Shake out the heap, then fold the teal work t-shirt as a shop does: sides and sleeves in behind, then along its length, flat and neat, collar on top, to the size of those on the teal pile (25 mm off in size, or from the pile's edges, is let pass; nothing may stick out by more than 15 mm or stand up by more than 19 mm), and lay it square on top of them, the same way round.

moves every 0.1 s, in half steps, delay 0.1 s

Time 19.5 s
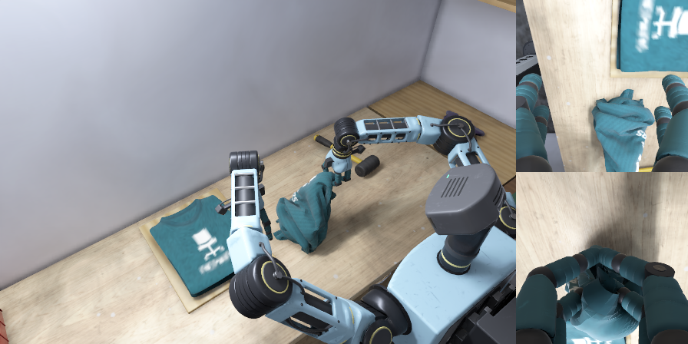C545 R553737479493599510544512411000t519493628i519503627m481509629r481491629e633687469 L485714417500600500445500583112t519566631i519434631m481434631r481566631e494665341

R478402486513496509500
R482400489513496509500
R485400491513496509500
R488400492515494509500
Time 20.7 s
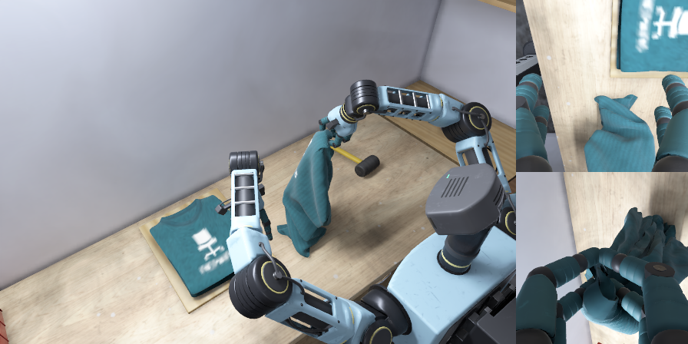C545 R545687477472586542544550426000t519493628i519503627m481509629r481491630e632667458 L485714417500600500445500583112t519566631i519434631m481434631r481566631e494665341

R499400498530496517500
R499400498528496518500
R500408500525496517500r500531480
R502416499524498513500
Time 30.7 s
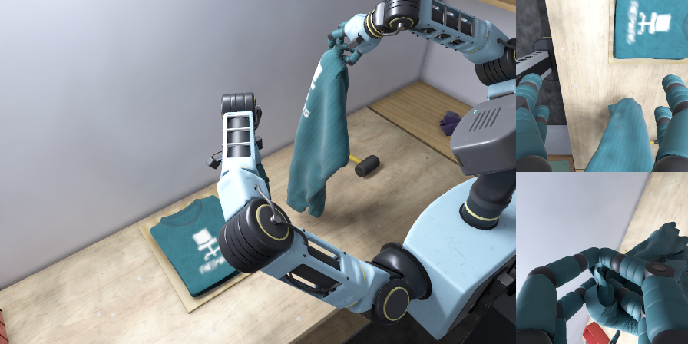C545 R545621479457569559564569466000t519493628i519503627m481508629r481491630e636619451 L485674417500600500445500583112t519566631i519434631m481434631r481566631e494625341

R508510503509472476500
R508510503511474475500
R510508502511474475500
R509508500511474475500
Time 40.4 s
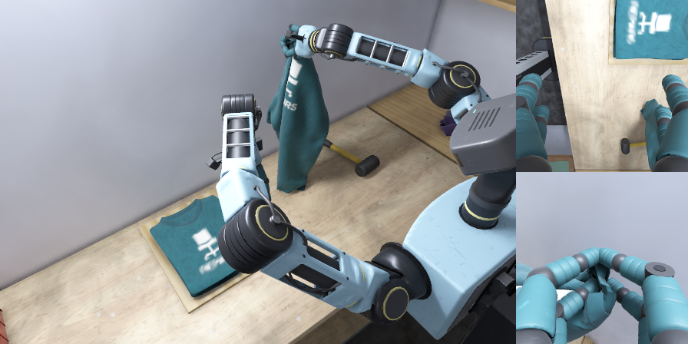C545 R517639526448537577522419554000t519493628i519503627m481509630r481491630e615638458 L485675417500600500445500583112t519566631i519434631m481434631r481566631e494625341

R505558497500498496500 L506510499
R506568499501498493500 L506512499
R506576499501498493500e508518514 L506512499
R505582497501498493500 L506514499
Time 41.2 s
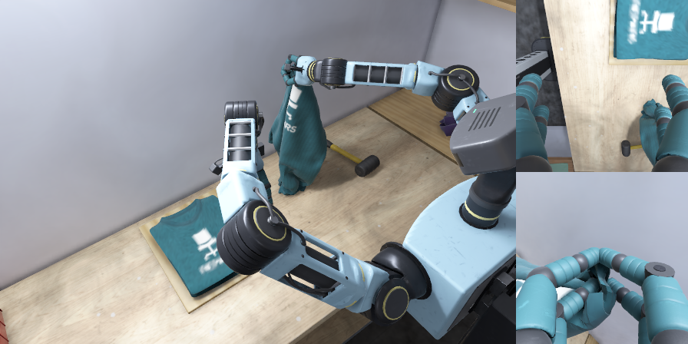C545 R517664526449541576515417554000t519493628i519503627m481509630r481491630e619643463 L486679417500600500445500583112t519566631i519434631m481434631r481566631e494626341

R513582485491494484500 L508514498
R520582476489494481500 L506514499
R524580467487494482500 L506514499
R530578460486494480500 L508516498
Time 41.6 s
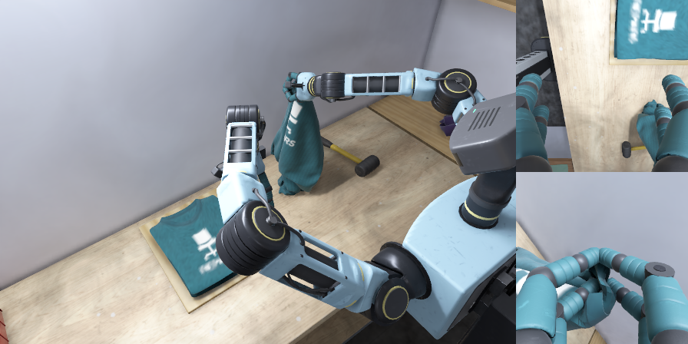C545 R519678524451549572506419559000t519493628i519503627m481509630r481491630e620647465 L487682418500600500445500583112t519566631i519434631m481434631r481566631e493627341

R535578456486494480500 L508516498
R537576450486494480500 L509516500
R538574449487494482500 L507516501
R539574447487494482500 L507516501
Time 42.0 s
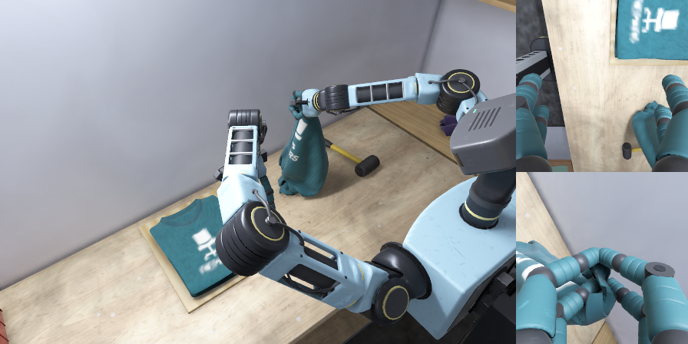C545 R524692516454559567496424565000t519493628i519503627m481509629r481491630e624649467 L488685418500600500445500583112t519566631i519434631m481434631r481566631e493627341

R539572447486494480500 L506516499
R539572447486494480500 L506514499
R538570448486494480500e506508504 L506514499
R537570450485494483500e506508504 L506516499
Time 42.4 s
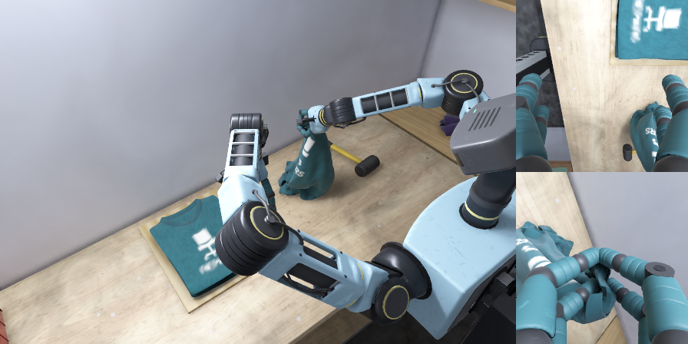C545 R530704507459568560486430570000t519493628i519503627m481509629r481491630e627651469 L488688418500600500445500583112t519566631i519434631m481434631r481566631e492627342

R536568448485494483500 L506516499
R537568450484494483500 L506516499
R538566448484494483500 L506516499
R539566447484494483500 L509516500
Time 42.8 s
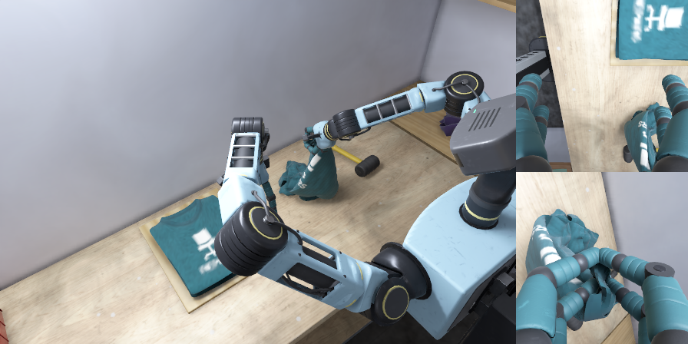C545 R536716499464577553477438575000t519493628i519503627m481509629r481491630e629652469 L489691418500600499445501583112t519566631i519434631m481434631r481566631e492628342

R539564447485492483500 L509516500
R540564444485492483500 L508514498
R540562444486492484500 L506514499
R540562444484494485500 L506516499503498501500
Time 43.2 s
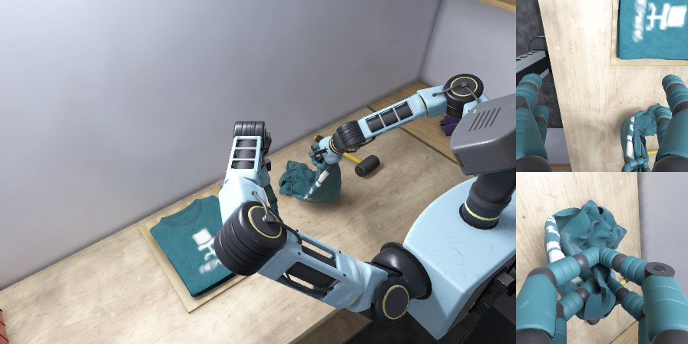C545 R542727490469584545468447578000t519493628i519503627m481509629r481491630e631655470 L490694418500600499445501583112t519566631i519434631m481434631r481566631e492629342

R542562443484494485500 L506516499
R541564441484494483500 L506516499
R541562441484492483500 L506514499500500500500
R540562442484492483500 L506516499
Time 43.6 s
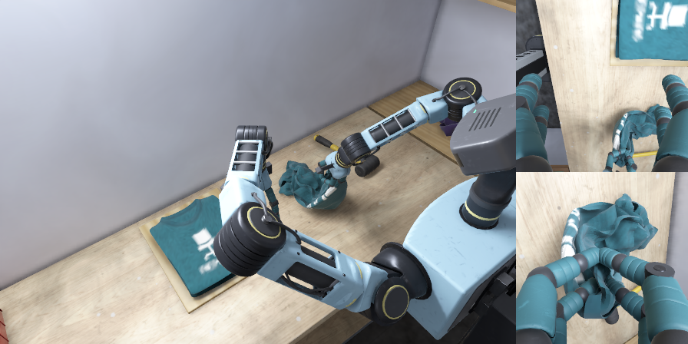C545 R548738480475590536461457581000t519493628i519503627m481509629r481491630e632658471 L490696419500600501444499583112t519566631i519434631m481434631r481566631e492629342

R540562444484492485500r500531479 L506516499
R540562444484494485500 L507516501
R540564444484494485500 L507516501
R540562444483494486500e491522500 L506516499
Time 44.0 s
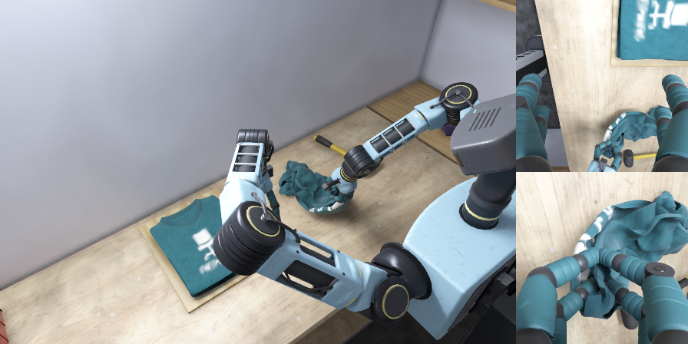C545 R555749470482595527454468583000t519493628i519503627m481508629r481491630e631662472 L491699419500600500444500583112t519566631i519434631m481434631r481566631e491629343

R540562444483494486500e491526500 L506516499
R540562444481494487500e494528501 L506514499e494510505
R540562444483494488500 L506514499
R539560445483496488500 L506514499
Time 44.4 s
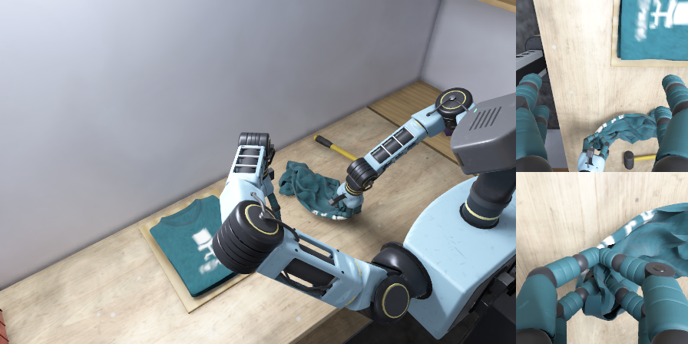C545 R561760461489598517450480584000t519493628i519503627m481508629r481491630e630666472 L491702419500600500444500583112t519566631i519434631m481434631r481566631e491630344

R538556448483496488500 L506514499
R535552451484496490500m500471481 L506514499
R533546456487496491500 L506512499
R528540461490496492500 L506510499
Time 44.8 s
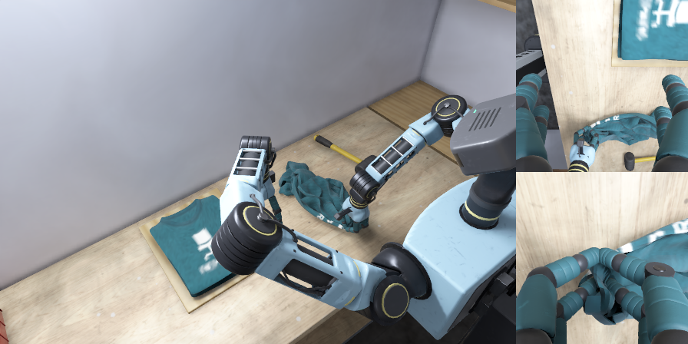C545 R567769452495600508447491584000t519493628i519503627m481508629r481490630e629672471 L492705419500600500444500583112t519566631i519434631m481434631r481566631e490631345

R524534467490496492500 L504508500
R521528473490498493500 L504506498
R517522479491498495500 L504504498
R512514483 L504502498
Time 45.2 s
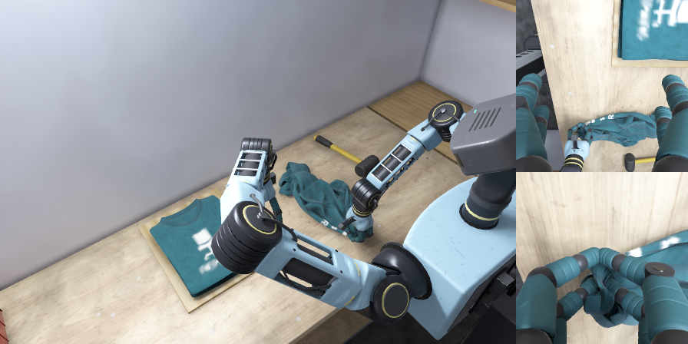C545 R570775447499600502445498583000t519493628i519503627m481508629r481490630e628676471 L492706420500600500444500583112t519566631i519434631m481434631r481566631e490631345

R508508490 L504502498
R506504493
L504500498
hold
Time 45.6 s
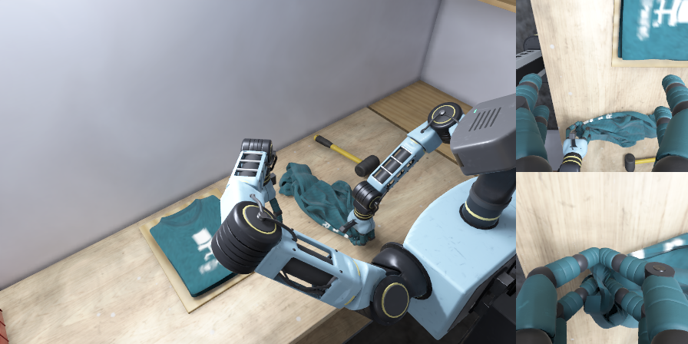C545 R572777445500600500444500583000t519493628i519503627m481508629r481490630e628677471 L492707420500600500444500583112t519566631i519434631m481434631r481566631e490632345

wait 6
R502502499
R502504499t500515492i500479486m500474484r500529481
R502508499t500511495i500483491m500479489r500524487
R502510499t500510495i500486492m500481490r500521488
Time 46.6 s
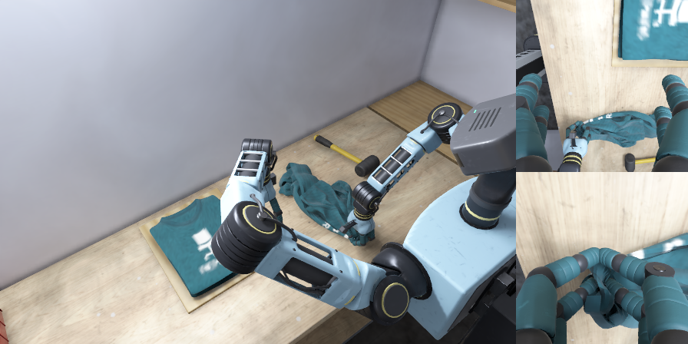C545 R571777445500600500444500583000t519493628i519503627m481508629r481490630e628677471 L492707420500600500444500583112t519566631i519434631m481434631r481566631e490632345

R502514499t500506498i500491496m500487494r500516492
R502516499t500497501i500504501m500499500r500503498
R501516497t500491502i500513503m500508502r500493500
R501512497t500490502i500514503m500510502r500492500
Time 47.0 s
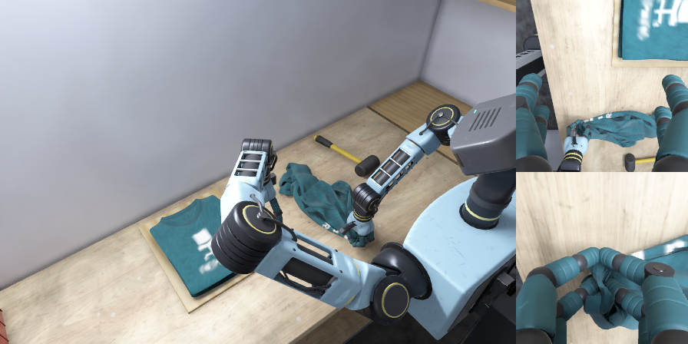C545 R571779445500600500445500583000t519492629i519504628m481509629r481490631e628679470 L492707420500600500444500583112t519566631i519434631m481434631r481566631e490632345

R502508499t500490502i500514503m500514502r500488501
Ri500509501m500509501r500492501
Rm500504500r500496500
hold
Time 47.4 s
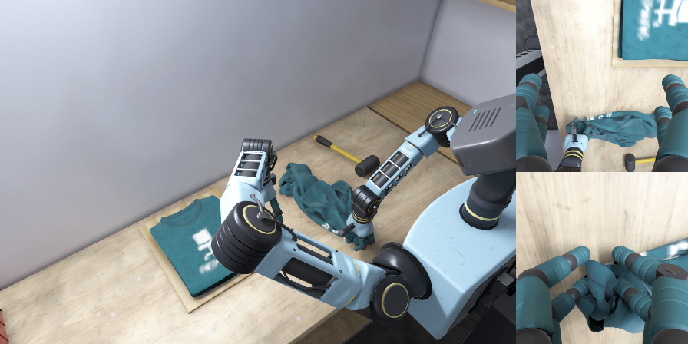C545 R571781445500600500444500583022t519481631i519519631m481520631r481480631e627680470 L492707420500600500444500583112t519566631i519434631m481434631r481566631e490632345

hold
Rt500496500i500504500m500503500r500497500
hold
Ri500503500
hold
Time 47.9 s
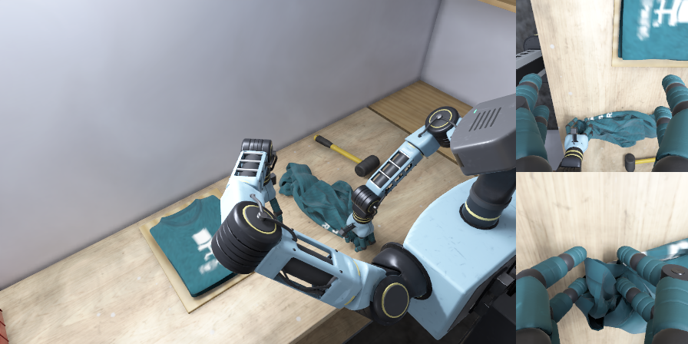C545 R571781445500600500444500583030t519477631i519523631m481522631r481477631e627680470 L492707420500600500444500583112t519566631i519434631m481434631r481566631e490632345

Rt500497500i500504500m500504500r500496500
Ri500503500m500504500
hold
Rr500499500
Rt500496500i500504500m500504500r500497500
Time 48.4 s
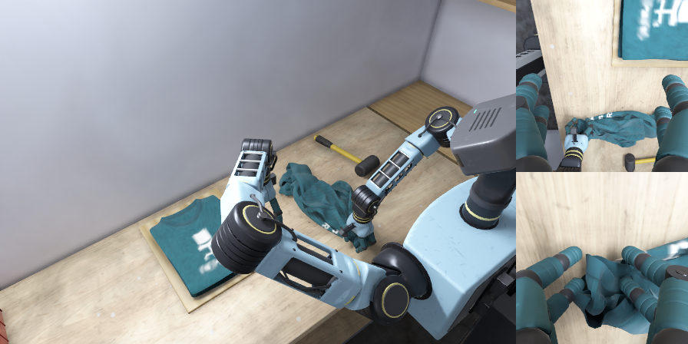C545 R571781445500600500444500583038t519473631i519527631m481527631r481473631e627680470 L492707420500600500444500583112t519566631i519434631m481434631r481566631e490632345

Rm500504500r500497500
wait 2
Rt500496500i500504500m500504500r500496500
Rm500504500
hold
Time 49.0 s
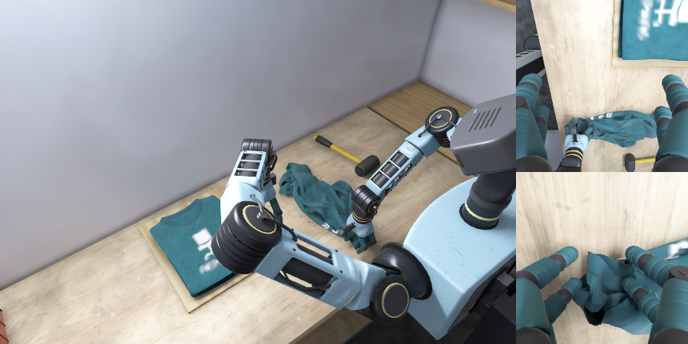C545 R571781445500600500444500583046t519469631i519531631m481530631r481470631e627680470 L492707420500600500444500583112t519566631i519434631m481434631r481566631e490632345

hold
Rt500497500i500503500m500504500r500496500
Rr500497500
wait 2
Ri500502500m500502500r500498500
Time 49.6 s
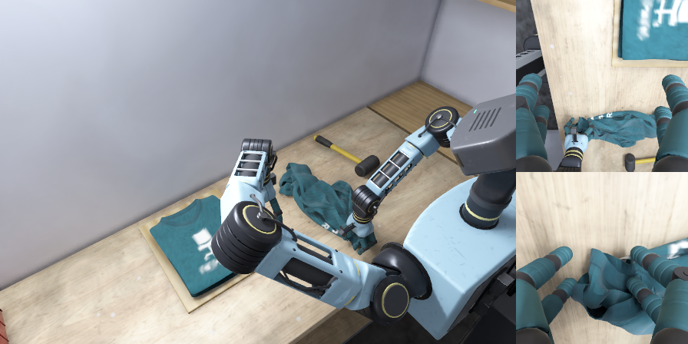C545 R571781445500600500444500583056t519464631i519536631m481536631r481464631e627680470 L492707420500600500444500583112t519566631i519434631m481434631r481566631e490632345

hold
Rr500499500
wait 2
R504494498
R503484497500502500500t500499499r500499500
R503466497500504500500
R503450497500506500500t500499500i500501500m500501500
R504430498500508500500
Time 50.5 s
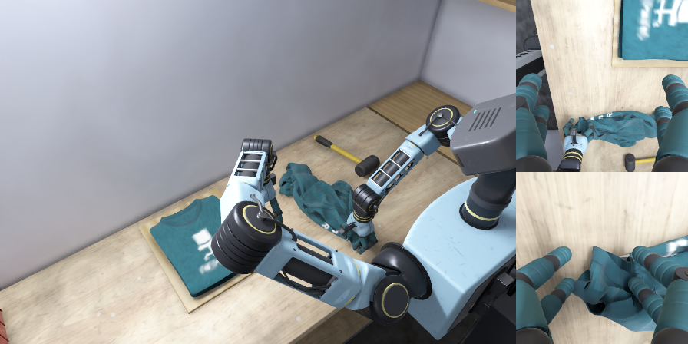C545 R571779445500600500445500584058t519463631i519537631m481537631r481463631e628679470 L492707420500600500444500583112t519566631i519434631m481434631r481566631e490632345

R504416498500510500500t500499500m500502500r500499500
R504416498499514498500i500501500
R504424498499520498500
R504438498499528498500e512464503 Le501500506
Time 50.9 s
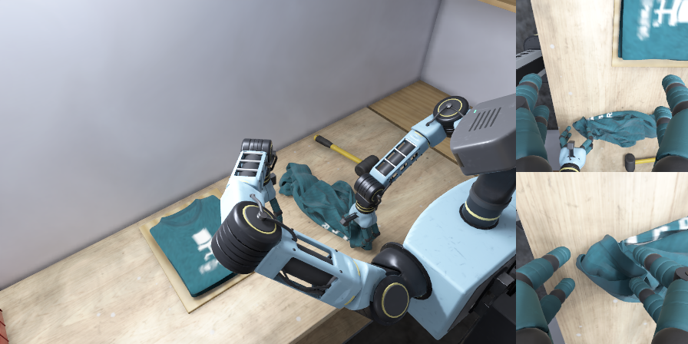C545 R572766445499600500450499587059t519462631i519538631m481538631r481462631e631672472 L493707420500600500444500583112t519566631i519434631m481434631r481566631e490632345

R503446503500534500500
R504454505500538500500
R505458506500540500500
R508460507499540498500
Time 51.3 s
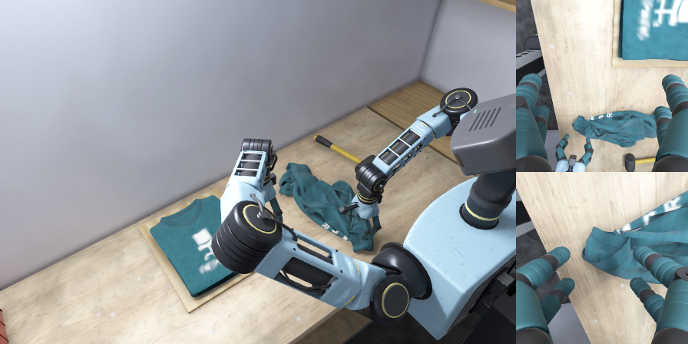C545 R572757445499600500466500594060t519462631i519538631m481538631r481462631e634666473 L492707420500600500444500583112t519566631i519434631m481434631r481566631e490631345

R509462511499540498500
R511464515500540500500
R510466517500540500500t500499500i500501500r500499500
R513468518502540499500
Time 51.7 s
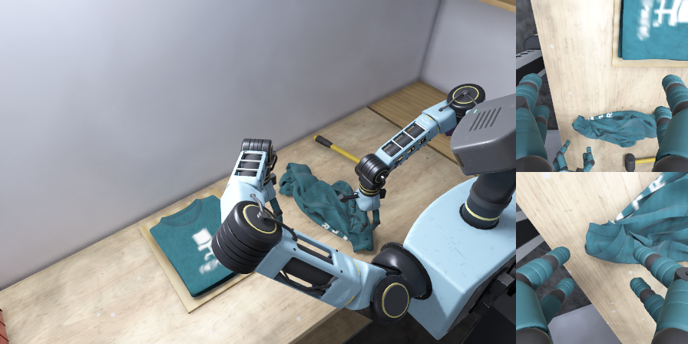C545 R573750447500600500489500599060t519462631i519538631m481538631r481462631e638664473 L493707420500600500444500583112t519566631i519434631m481434631r481566631e490631345

R512470521502540499500
R514472522500540500500
R515474524500540500500
R515474528500538500500
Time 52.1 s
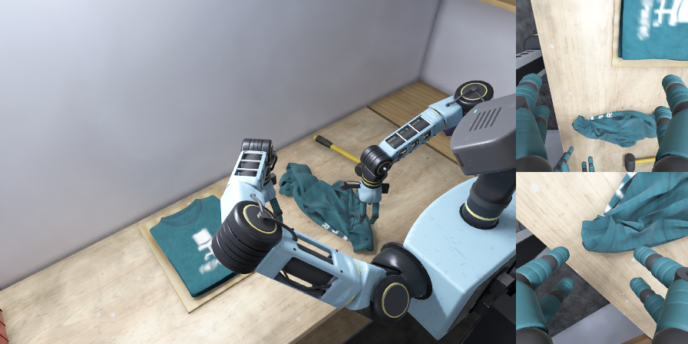C545 R575745451500600500512500599061t519461631i519539631m481538631r481461631e642662473 L493707420500600500444500583112t519566631i519434631m481434631r481566631e490631345

R516476530500540500500i500501500m500501500r500499500
R519478531500540500500
R519480533502540499500e523490498
R519482537502540499500e528488498
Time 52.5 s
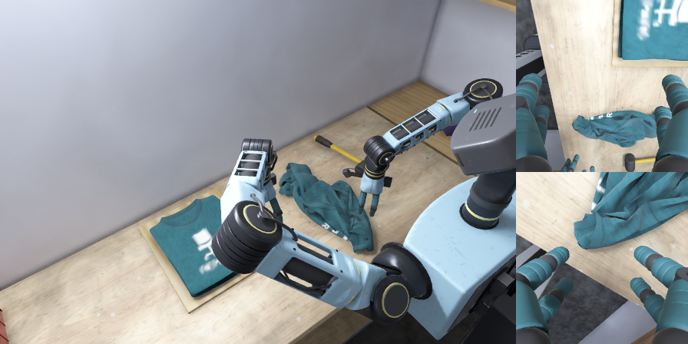C545 R577741456500600500535500594062t519461631i519539631m481539631r481461631e647660473 L493707420500600500444500583112t519566631i519434631m481434631r481566631e490631345

R520484539500540500500e525492497
R521486541500540500500e530494497
R522488543500538500500t500499500
R523490545502538499500
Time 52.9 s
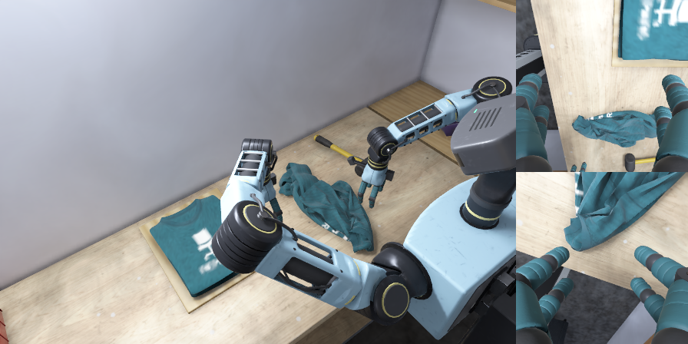C545 R580739462500600500555500583062t519461631i519539631m481539631r481461631e652659472 L493707420500600500444500583112t519566631i519434631m481434631r481566631e490631345

R523492545502538499500
R523492545502538499500
R521494541500534500500
R517496536500528500500
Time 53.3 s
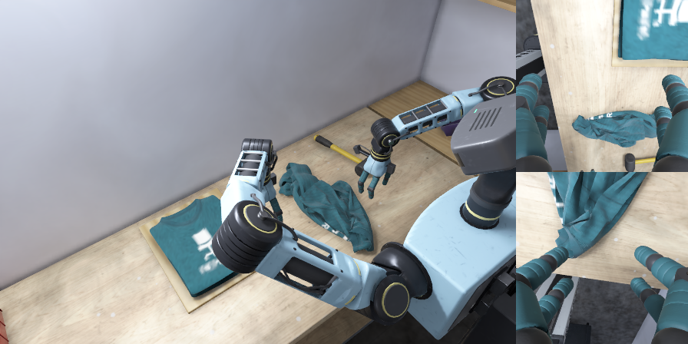C545 R584737470500600500572500569063t519460631i519539631m481539631r481461631e657659472 L493707420500600500444500583112t519566631i519434631m481434631r481566631e490631345

R513498529500522500500
R511498519500516500500
R508498512502510499500
R505498506502506499500
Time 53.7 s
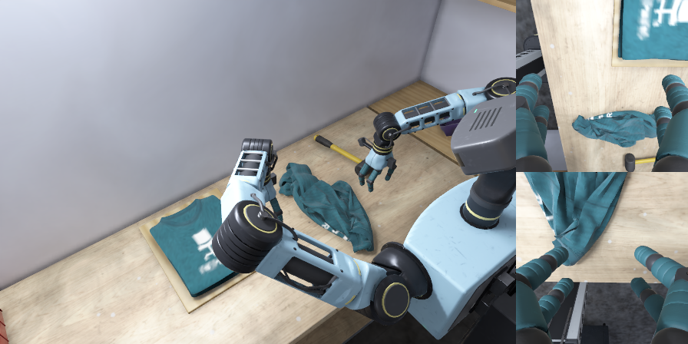C545 R586737475500600499582500558063t519460631i519539631m481539631r481461631e659659471 L493707420500600500444500583112t519566631i519434631m481434631r481566631e490631345

hold
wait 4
R501500497
R498500496
hold
